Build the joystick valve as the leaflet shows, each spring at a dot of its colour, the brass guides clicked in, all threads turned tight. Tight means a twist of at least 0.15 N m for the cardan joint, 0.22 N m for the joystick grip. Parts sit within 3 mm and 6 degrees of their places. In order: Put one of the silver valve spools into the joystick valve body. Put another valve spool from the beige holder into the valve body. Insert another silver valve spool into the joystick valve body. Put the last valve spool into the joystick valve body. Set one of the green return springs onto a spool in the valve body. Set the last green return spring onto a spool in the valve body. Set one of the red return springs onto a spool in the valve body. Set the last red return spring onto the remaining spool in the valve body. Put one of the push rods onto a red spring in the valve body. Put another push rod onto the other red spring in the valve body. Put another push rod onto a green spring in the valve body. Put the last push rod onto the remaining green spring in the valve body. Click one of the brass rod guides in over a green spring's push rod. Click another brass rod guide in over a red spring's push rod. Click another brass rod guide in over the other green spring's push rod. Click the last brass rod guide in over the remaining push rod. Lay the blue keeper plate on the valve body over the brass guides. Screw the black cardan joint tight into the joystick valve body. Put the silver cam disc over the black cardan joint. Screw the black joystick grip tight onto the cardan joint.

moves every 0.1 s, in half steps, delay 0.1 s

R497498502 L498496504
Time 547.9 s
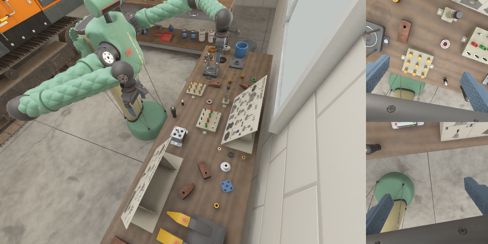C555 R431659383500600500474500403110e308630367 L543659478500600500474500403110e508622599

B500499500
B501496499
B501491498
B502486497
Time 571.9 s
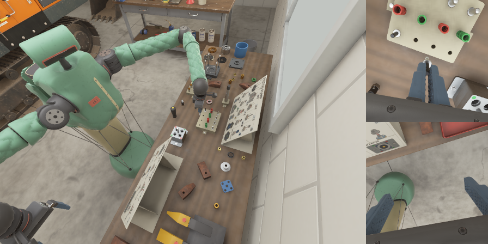C555 R377659254500600500459500409110e253630258 L509716414500600500479500402006e487654540

L435488441500462500500e522496439
L436486442500462500500e521496440
L436488442500462500500e521496437
L435490441499462501500e520494433
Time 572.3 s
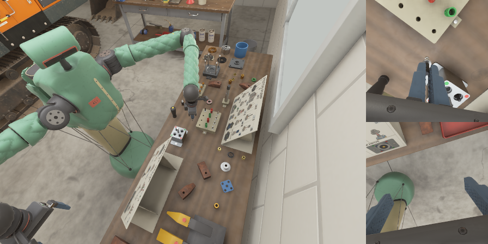C555 R377659254500600500459500409110e253631258 L498714403500600501503501400006e491652529

L435488441499462499500
L437492443500462500500
L448498452500468500500
L462514467499476501500
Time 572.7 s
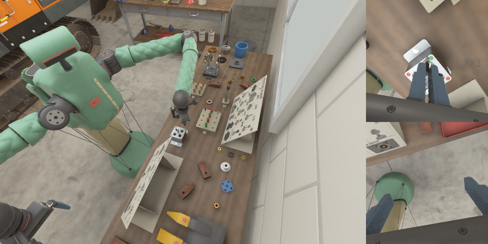C555 R377659254500600500459500409110e253631258 L484712389500600501533501405006e494650516

L478520485
L492510497
L499500501499498499500
hold
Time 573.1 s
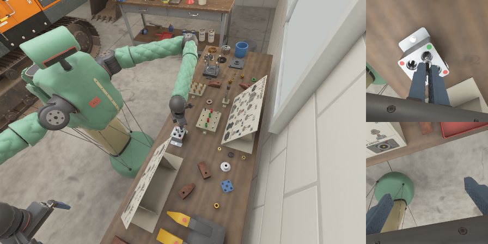C555 R377659254500600500459500409110e253631258 L480715386500600500540500408006e495652511

hold
hold
L498500504
L497506506
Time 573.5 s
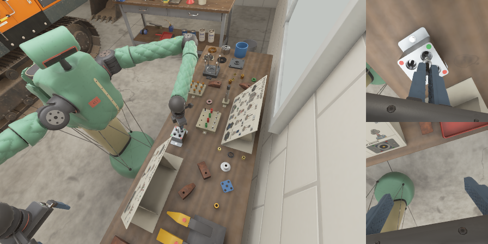C555 R377659254500600500459500409110e253631258 L480715386501600500540500409006e495652511

L497516506
L498526504
L500530503
L500532503e503514492
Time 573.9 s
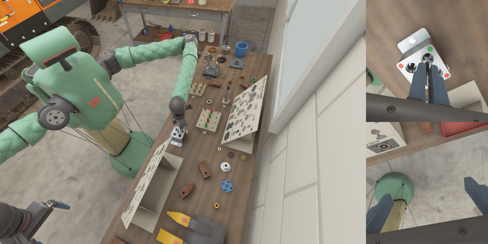C555 R377659254500600500459500409110e253631258 L480719386500600500540500409006e496654511

L500530503
L499528501
L497524503
L500516503500500500513
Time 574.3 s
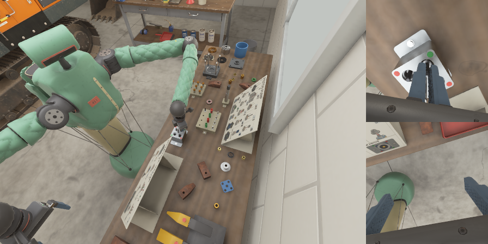C555 R377659254500600500459500409110e253630258 L480726386501600500540500409006e496656511

hold
hold
L497496503
hold
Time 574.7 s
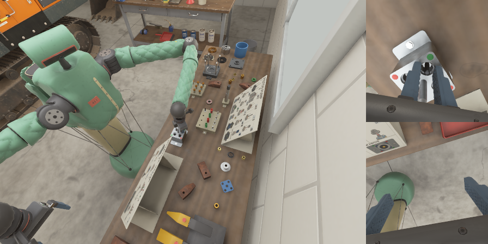C555 R377659254500600500459500409110e253630258 L480728386500600500540500409019e496658511

hold
L500498503
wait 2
L500482503
L501468504
L508456512
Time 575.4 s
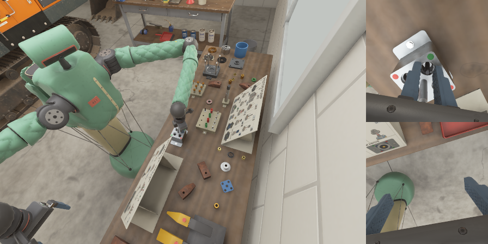C555 R377659254500600500459500409110e253630258 L480727386500600500540500409019e496658511

L517458525
L539470548
L558488569500500500503e485494560
L570502582e481502571
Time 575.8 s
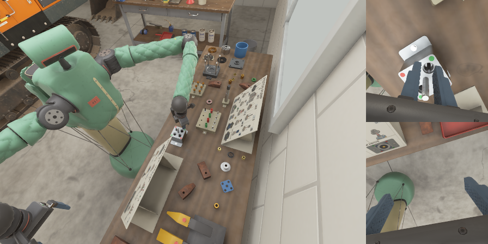C555 R377659254500600501459500409110e253630258 L484719391501600500540500408019e494655516

L574504584e478506574
L571500581e479506566
L570506582e478510561
L572498581500500500500e478504556
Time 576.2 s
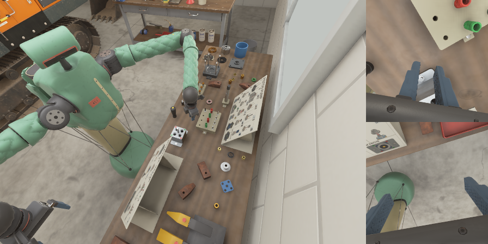C555 R377659254500600501459500409110e253631258 L499721407500600500540500409022e490655533

L570504582e476510557
L569502581e478508547
L565506576e480508543
L550516557e488510525
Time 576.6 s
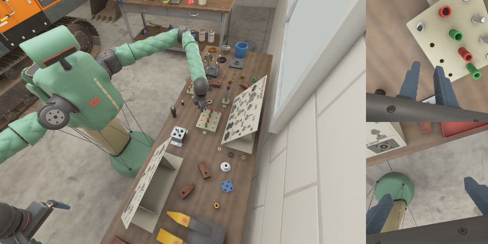C555 R377659254500600500459500409110e253631258 L514721423500600500540500409022e484656546

L530526535
L512522516
hold
hold
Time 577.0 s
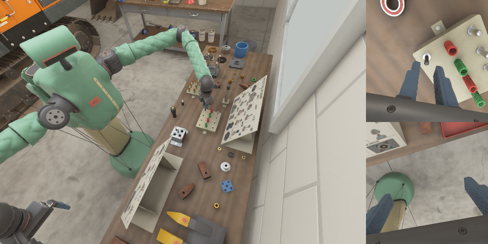C555 R377659254500600500459500409110e253631258 L521726432500600500540500409022e481658551

hold
L498504504
L498512507
L498522504
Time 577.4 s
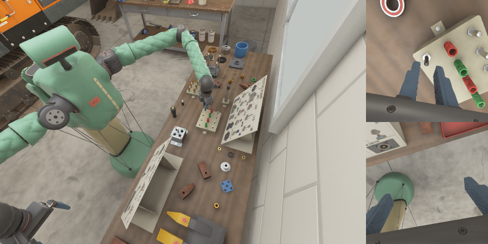C555 R377659254500600500459500409110e253631258 L521726432500600500540500409022e481658551

L498526504
L499524501
L499518501
L499508501
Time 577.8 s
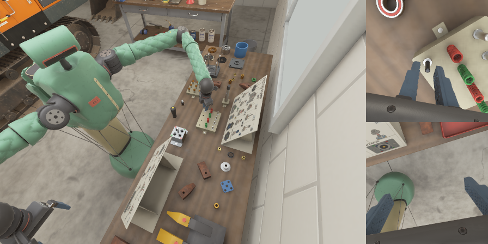C555 R377659254500600500459500409110e253631258 L521731432500600500540500409022e481660551

hold
hold
L500498503499500501478
L500498503
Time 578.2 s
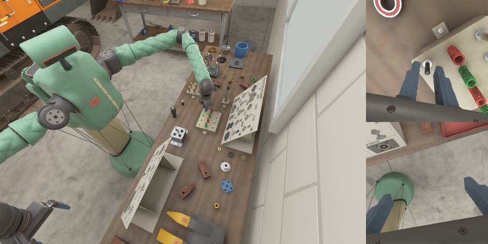C555 R377659254500600500459500409110e253631258 L521732432500600500540500409022e481661551

hold
hold
L497488503
L497472503
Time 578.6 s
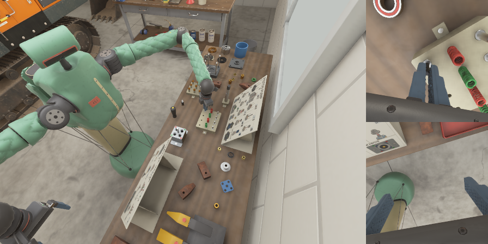C555 R377659254500600500459500409110e253631258 L521732432499600500540500409006e481661551

L499454501
L499442501e503478494
L496438498e505474490
L488438492e506474486
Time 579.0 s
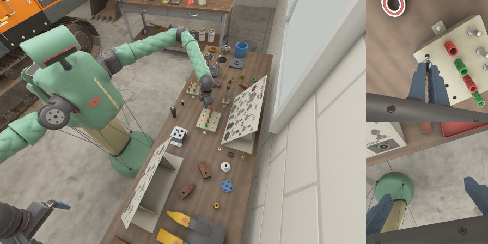C555 R377659254500600500459500409110e253631258 L521723432500600500540500409006e481658552

L470448476
L447458451
L428466433
L420468424e530484438
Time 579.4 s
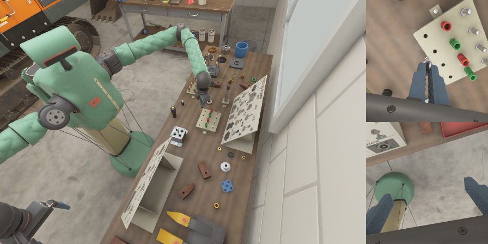C555 R377659254500600500459500409110e253631257 L515714426500600500541500409006e483653549

L416466423e530480432
L417466424e529478428
L417466424
L418466423
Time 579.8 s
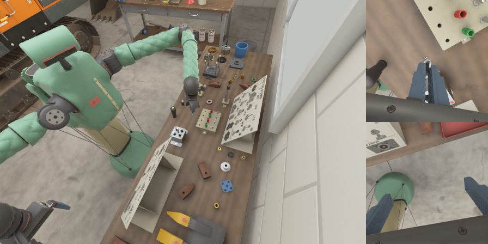C555 R377659254500600500459500409110e253631258 L496707408500600500540500409006e488649536

L418466423
L417466424
L418470426e521478407
L420474427e518480405
